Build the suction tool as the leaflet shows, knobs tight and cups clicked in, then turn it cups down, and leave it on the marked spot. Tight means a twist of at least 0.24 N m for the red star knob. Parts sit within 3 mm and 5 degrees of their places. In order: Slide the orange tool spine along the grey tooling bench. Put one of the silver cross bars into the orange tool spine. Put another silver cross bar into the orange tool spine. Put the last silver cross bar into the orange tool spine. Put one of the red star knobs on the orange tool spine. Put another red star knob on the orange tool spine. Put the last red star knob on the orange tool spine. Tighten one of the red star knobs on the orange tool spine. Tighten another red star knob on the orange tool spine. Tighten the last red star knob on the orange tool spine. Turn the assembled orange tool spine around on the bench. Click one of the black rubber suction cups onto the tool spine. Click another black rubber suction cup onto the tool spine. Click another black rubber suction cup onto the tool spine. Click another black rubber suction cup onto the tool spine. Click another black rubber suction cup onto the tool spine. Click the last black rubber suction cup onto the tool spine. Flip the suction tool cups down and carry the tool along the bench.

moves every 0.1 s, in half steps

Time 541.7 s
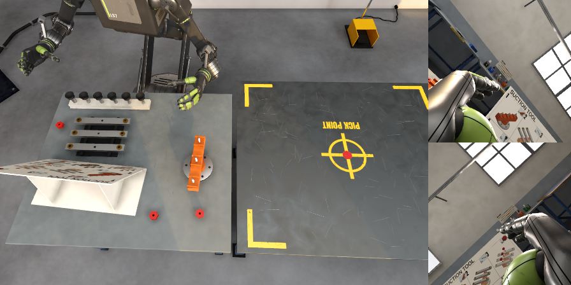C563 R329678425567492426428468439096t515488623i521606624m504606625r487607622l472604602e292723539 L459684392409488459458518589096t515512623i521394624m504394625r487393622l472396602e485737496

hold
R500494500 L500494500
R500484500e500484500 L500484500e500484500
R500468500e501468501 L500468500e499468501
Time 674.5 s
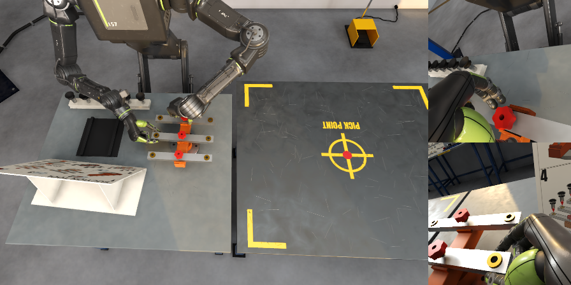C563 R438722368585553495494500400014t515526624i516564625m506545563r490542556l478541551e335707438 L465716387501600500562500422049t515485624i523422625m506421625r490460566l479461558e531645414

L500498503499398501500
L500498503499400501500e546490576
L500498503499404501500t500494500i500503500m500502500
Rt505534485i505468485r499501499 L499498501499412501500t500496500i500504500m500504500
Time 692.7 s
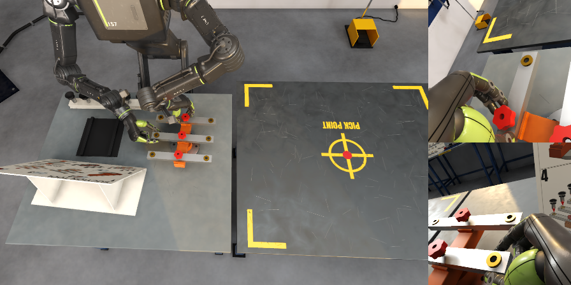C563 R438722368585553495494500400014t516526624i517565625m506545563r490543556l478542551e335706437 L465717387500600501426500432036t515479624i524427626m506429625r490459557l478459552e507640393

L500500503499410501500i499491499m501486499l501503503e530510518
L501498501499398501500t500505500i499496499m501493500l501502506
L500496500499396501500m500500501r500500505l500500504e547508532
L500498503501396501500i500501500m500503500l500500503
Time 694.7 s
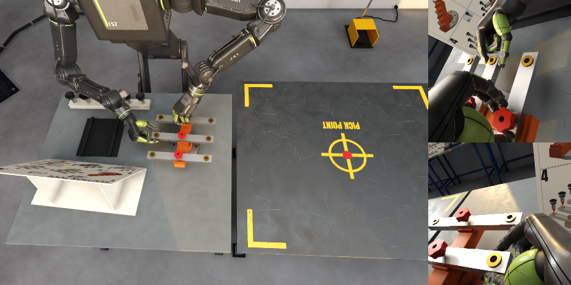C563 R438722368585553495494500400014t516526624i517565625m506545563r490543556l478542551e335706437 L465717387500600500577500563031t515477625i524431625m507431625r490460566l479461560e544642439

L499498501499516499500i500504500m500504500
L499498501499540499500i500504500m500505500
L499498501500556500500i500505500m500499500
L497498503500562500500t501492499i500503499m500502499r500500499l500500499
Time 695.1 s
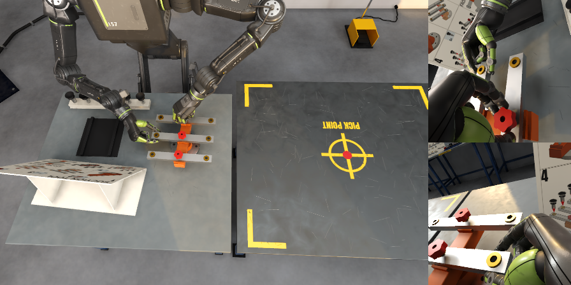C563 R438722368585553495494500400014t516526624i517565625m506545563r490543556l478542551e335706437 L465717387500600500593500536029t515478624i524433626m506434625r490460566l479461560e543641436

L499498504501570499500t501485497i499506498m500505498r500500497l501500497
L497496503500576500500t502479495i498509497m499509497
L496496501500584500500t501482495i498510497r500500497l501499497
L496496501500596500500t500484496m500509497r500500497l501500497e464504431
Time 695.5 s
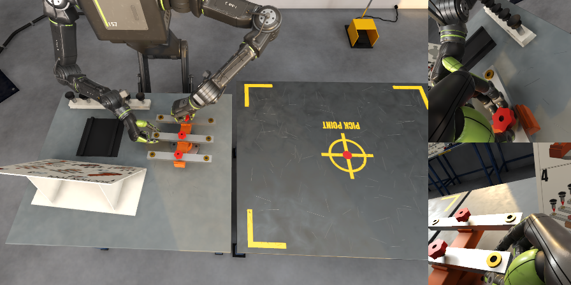C563 R438722368584553495494500400014t516526624i517565625m506545563r490543556l478542551e335706437 L465717387500600500597500477025t516474624i523433625m506435625r490460563l479460556e539642427

L496496501500602500500t500486497i499509498m500508498r500500497
L494496503499604499500r500500497l500500498
L496496504499604499500t500484496i499510498m500508497r500500497l500500498e442504425
L497498503499604499500t500481494m500508496l500500498
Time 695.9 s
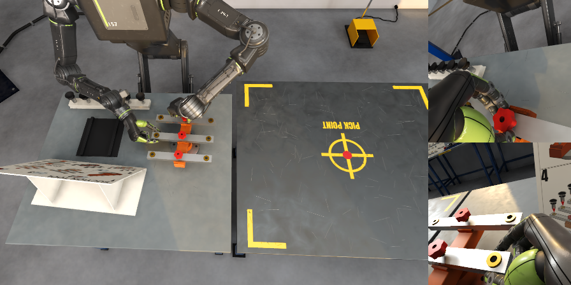C563 R438722368584553495494500400014t516526624i517565625m506545563r490543556l478542551e335706437 L465717387499600500553501415025t516475625i523434625m506436625r490460559l479461554e529643411

L496498501499604499500t500479494i499510497m500508496r500499497l500499498e439494437
L496498501500604497500t500480494
L496498501500604497500l500499499
L496498501499604499500r499499499l500499499e445490459
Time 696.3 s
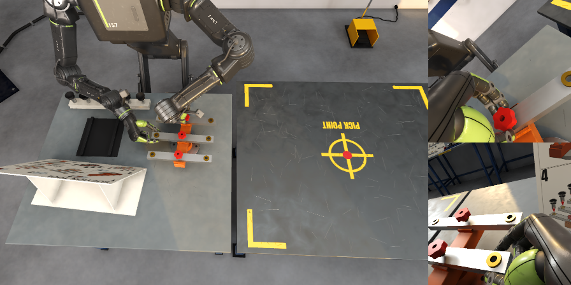C563 R438722368584553495494500400014t516526624i517565625m506545563r490543556l478542551e335707437 L465717387499600501478501403025t516474624i524433625m506435625r490459557l479459552e516643399

L496498501497604497500
L497498500497604497500
L497498500497584500500t499482495m500509497r500498499l500499500
L496496499497544500500e484486490
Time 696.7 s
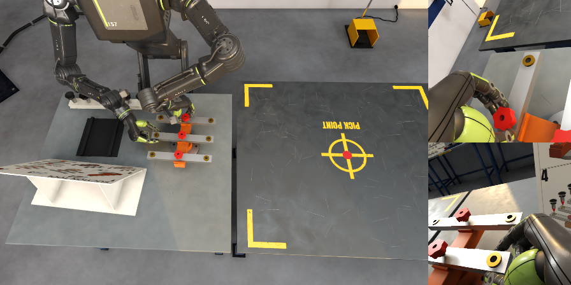C563 R438722368585553495494500400014t516526624i517565625m506545563r490543556l478542551e335706437 L465717387500600501422501437025t516473624i524433626m506435625r490458556l478458551e508641394

hold
hold
hold
L499498501500500500500
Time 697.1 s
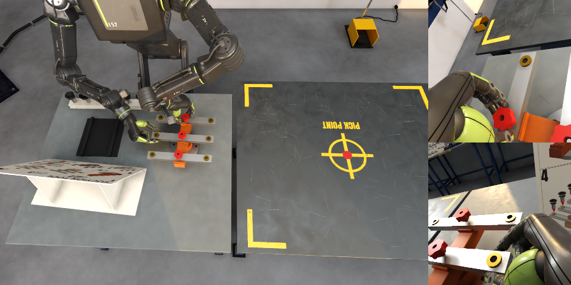C563 R438722368585553495494500400014t516526624i517565625m506545563r490543556l478542551e335707437 L465717387500600501421501439025t515473624i524433626m506434625r490457556l478458551e506640393

hold
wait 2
L499498501500500500500
hold
hold
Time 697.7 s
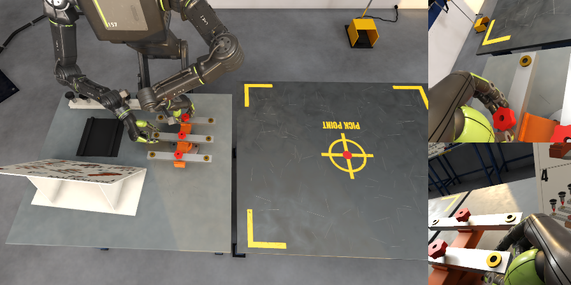C563 R438722368585553495494500400014t516526624i517565625m506545563r490543556l478542551e335707437 L465717387500600502421502439025t515473624i524433625m506435625r490457556l478458551e506640393

hold
L497498500497504500500t499487496i499509498m500508497
L496496499496506501500t500495499i500503499m500503499
L496496499496502501500t500501500i500499500m500499500
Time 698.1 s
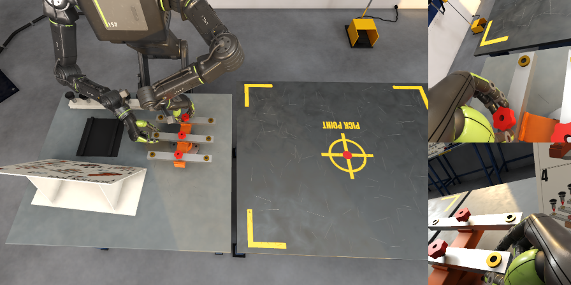C563 R438722368585553495494500400014t516526624i517565625m506545563r490543556l478542551e335707437 L465717387500600501420500441026t515474624i525432626m506434625r490457556l478458551e506639393

L497498500499488501500t500503500i500497500m500497500
L497498500500452500500t500505500i499496500m500496500
L497498500500416500500t500512500i499489499m500487499r500502504l501502503
L499498501500400500500t500509500i499489499r500501503l500501503e538508524
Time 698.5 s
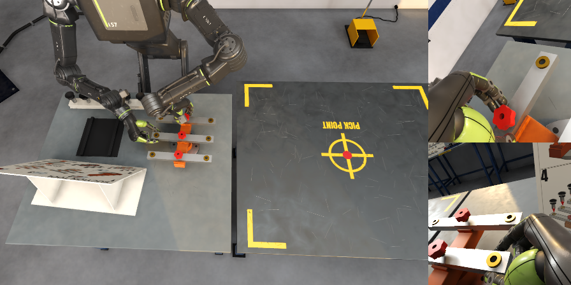C563 R438722368585553495494500400014t516526624i517565625m506545563r490543556l478542551e335707437 L465717387500600500453500412043t515482624i524424625m506424625r490458558l478459553e509641395

L500498503500398503500i500494500m500493500r500502507l500501504
L501498501500398503500r500500504l500501502
L501498501500396500500i500502500m500501500r500500504l501502504e558502546
L501498501500398500500m500501500r500500502
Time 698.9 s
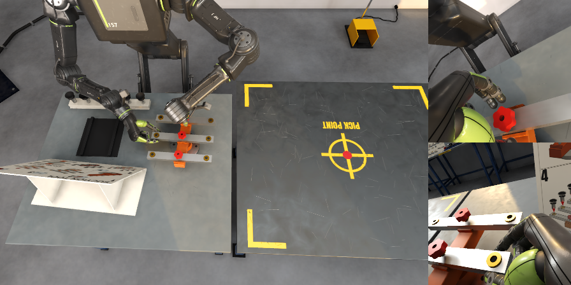C563 R438722368584553495494500400014t516526624i517565625m506545563r490543556l478542551e335707437 L465717387501600500528500404050t515485624i524421625m506421625r490459563l479461557e520643403

L499496501500398503500i500501500r500500502
L500498503500398503500l500500502e563502570
L501498501499398501500r500501501
L500498503499398501500r500501501e553488575
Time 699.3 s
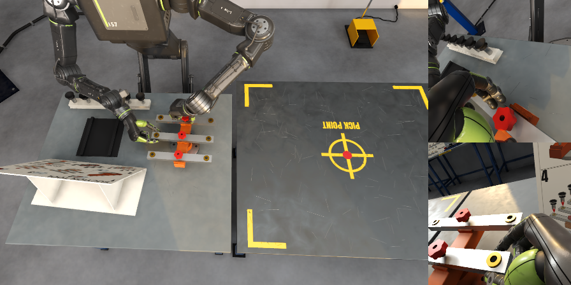C563 R438722368585553495494500400014t516526624i517565625m506545563r490543556l478542551e335707437 L465717387500600500588500452049t515485624i524421625m506421625r490459565l478461559e533643417

L500498503499400501500r500501501
L500498503499406501500t501494500i500503500m500503500
L500498503499414501500t500497500
L499498504499424501500t501495500
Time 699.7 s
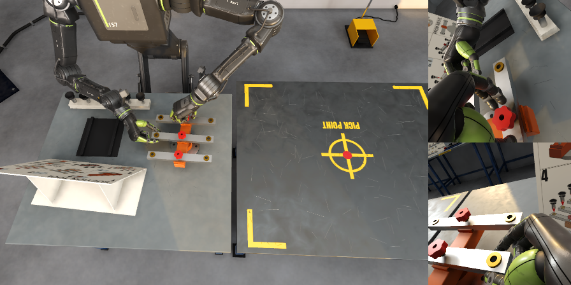C563 R438722368585553495494500400014t516526624i517565625m506545563r490543556l478542551e335707437 L465718387500600500598500518043t515482624i524424625m506424625r490460566l478461559e542641432

L497498503499434501500t500497500i500504500m500504500
L497498503500438500500t500496500i500505500m500505500
L497498503500444500500t500497500i500505500m500505500
L497496503500458500500t500497500i500505500m500505500
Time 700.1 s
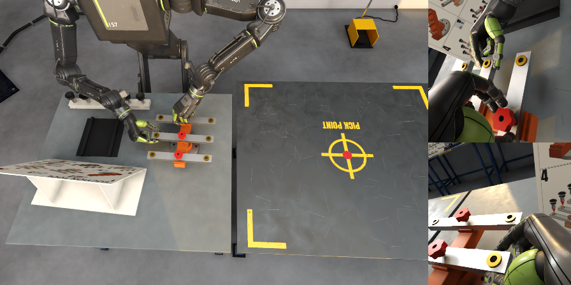C563 R438722368585553495494500400014t516526624i517565625m506545563r490543556l478542551e335707437 L465717387500600500581500558034t515478624i524429625m506429625r490460566l478461559e544641438

L499496501499476501500t500497500i500505500m500505500
L499498501499494501500t500497500i500505500m500505500
L499498501500510500500t500496500i500505500m500505500
L499500501501532499500t500501500i500501500m500505500
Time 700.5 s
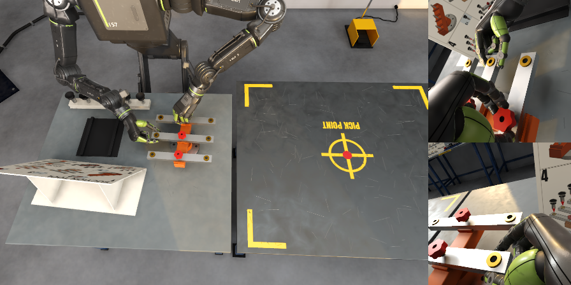C563 R438722368585553495494500400014t516526624i517565625m506545563r490543556l478542551e335707437 L465717387500600500581500558028t516476624i524433626m506434626r490460566l478461559e544642439

L499500501500550497500t500497499i499503499m500502499
L499498501499558499500t500489497i499506498m500504498r500499498l500499498
L499498501500564500500t501481495i499510497m500507497r500500497l501500497
L497498503500572500500t500486497i499508498m500505498l501499497
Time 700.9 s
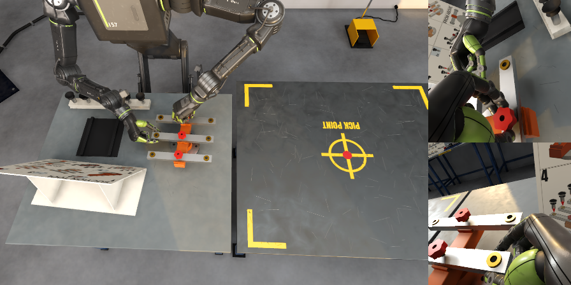C563 R438722368585553495494500400014t516526624i517565625m506545563r490543556l478542551e335707437 L465718387500600500599500517025t516474624i524433625m506435625r490460564l479461557e542641434

L497496503500578500500t500488497r500500497l501499497
L497496503500588500500r500500497e470506439
L496498504499598499500l500500498
L496498504499604499500r500500497l500500498e450504422
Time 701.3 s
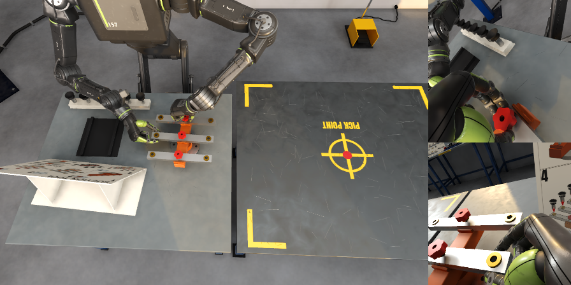C563 R438722368585553495494500400014t516526624i517565625m506545563r490543556l478542551e335707437 L465718387500600500591500459026t515474624i524433625m506435625r490460561l479460555e536642421

L497498503500604497500
L497498503500604497500r500499497l500499498e437502424
L497498503500604497500l500499498
L497496503500604497500t501485497i499509498m500506498e435498438
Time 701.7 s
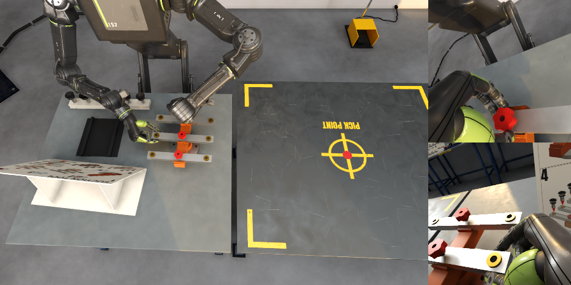C563 R438722368585553495494500400014t516526624i517565625m506545563r490543556l478542551e335707437 L465718387499600500526500403026t515475624i524433625m506435625r490459557l478459552e523643406

L499498501499604499500t501483496i499510498r499499499l500499499
L499498501499604499500t501481495i498511497m500507497e445490456
L499498501499604499500r500499499
L499498501499602499500t501483495m500508497r500499499e456488471
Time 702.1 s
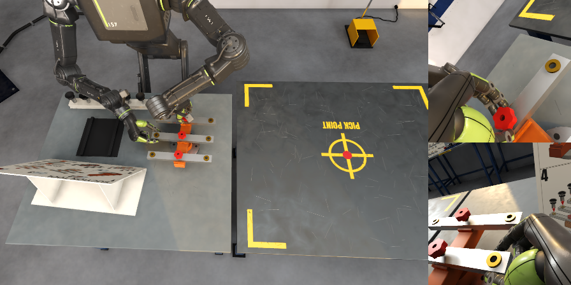C563 R438722368585553495494500400014t516526624i517565625m506545563r490543556l478542551e335707437 L465718387499600501450500414025t516473624i524432626m506435625r490458556l478458551e512642396

L499498501499598499500t500486496i499510497m500506498
L499498499499568499500t500495499i500504499m500502499
L499498499499530499500t500501500i500499500m500499500r500501501
L499498499497506500500t500503500i500497500m500498500
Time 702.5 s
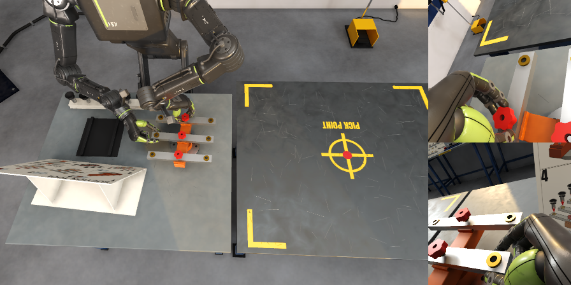C563 R438722368585553495494500400014t516526624i517565625m506545563r490543556l478542551e335707437 L465717387500600501419501441028t515475624i524431626m506433625r490458557l478458551e507640393

L499498499497490500500t500505500i500496500m500496500
L499498499499454501500t500512500i500489500m500487500r500501504l500500502e513500507
L499498501499416501500t500509501i499491500m500486500l501502505
L499498501500400500500t500506500i499495500m500491500l500501503
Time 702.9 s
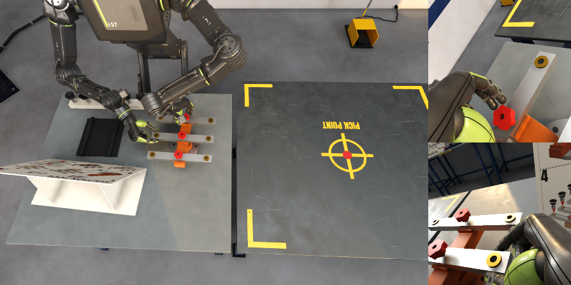C563 R438722368585553495494500400014t516526624i517565625m506545563r490543556l478542551e335707437 L465717387500600500451500413050t515485625i524421626m506420625r490460560l479459554e509641395

L500498503501398501500t500501500m500499500r500499504l501502505e544510529
L501498501500396503500r500500504l500501504
L501498501499396501500r500499503l501501503
L500498503499398501500r500500502l500500502e557504551
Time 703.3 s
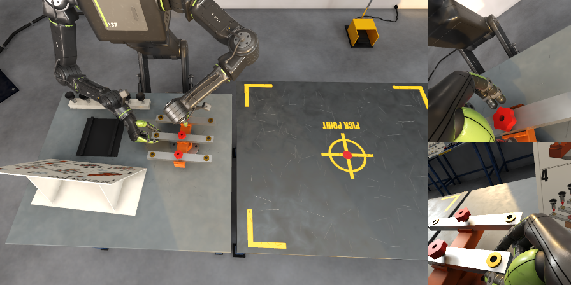C563 R438722368585553495494500400014t516526624i517565625m506545563r490543556l478542551e335707437 L465718387500600500526500404049t515485624i523421626m506421625r490459564l479461559e520643403

L499498501499398501500
L500498500499398501500r500501501
L500498503500398503500e558496572
L500498503500398503500
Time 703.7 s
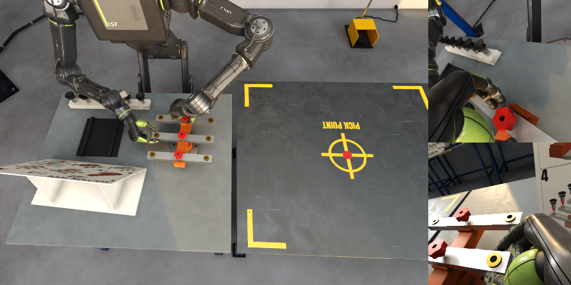C563 R438722368584553495494500400014t516526624i517565625m506545563r490543556l478542551e335706437 L465718387500600501586500450049t515485624i523421626m506421625r490460566l479460560e533643416

L500498503499398501500t500497500i500503500m500503500
L500498503499406501500t500495500m500502500
L500498503499416501500t500498500m500502500
L499498501497424500500t500495500i500503500m500502500e520490545
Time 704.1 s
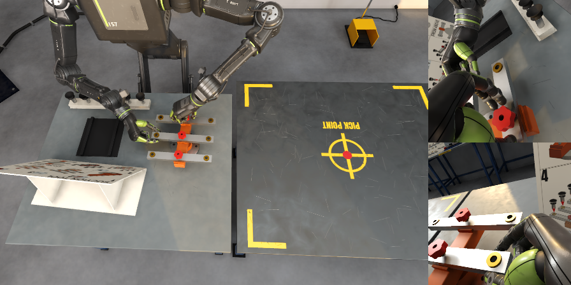C563 R438722368585553495494500400014t516526624i517565625m506545563r490543556l478542551e335707437 L465718387500600500599499516043t515482624i523424626m506423625r490460566l479460560e541642431

L497496503499432501500i500506499m500505500
L496496504499438501500t500496500
L499498504500442500500t500496500i500506500m500505500
L497498503500456500500t500496500m500505500
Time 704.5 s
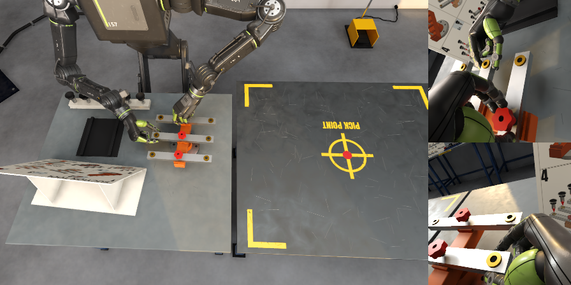C563 R438722368585553495494500400014t516526624i517565625m506545563r490543556l478542551e335707437 L465718387500600500582500557032t515477624i523431625m506429625r490460566l479460560e544641438

L497498500499472501500t500496500i500504500m500505500
L499498501499490501500t500501500i500505500m500505500
L499498501500506500500i500505500m500505500
L499498501501528499500i501500500m500505500
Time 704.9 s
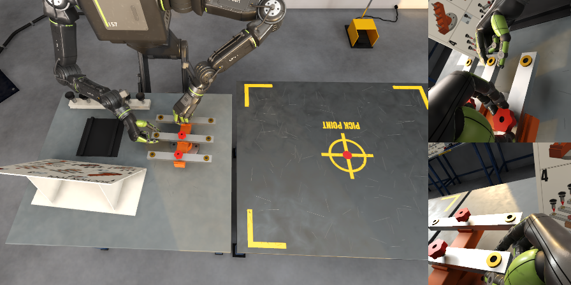C563 R438722368585553495494500400014t516526624i517565625m506545563r490543556l478542551e335707437 L465718387500600500580500559029t515478625i524434626m506435625r490460566l479460560e544642438

L500498503501548499500t500492499i500503499m500501499
L500498503500558500500t501484497i499507498m500505498r500500497l500500498
L499498504500562500500t502478494i498511497m500508496l501500497
L497498503499570499500t501487497i499509498m500506498r500500497
